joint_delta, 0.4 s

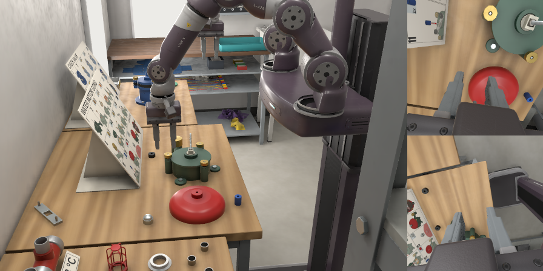R joints 30 -14 31 117 -1 46 62, 286 -323 1163, 0 -1 -100, -100 2 0, 35. L joints -13 34 21 91 1 34 -77, 468 91 1017, -1 -1 -100, -100 -2 1, 35. Torso joints 830. Base. Camera 472 1157 1545, -10 -90 -43, -99 11 -1

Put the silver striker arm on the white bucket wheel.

R500500500500499500501500 L602629480377489511706500
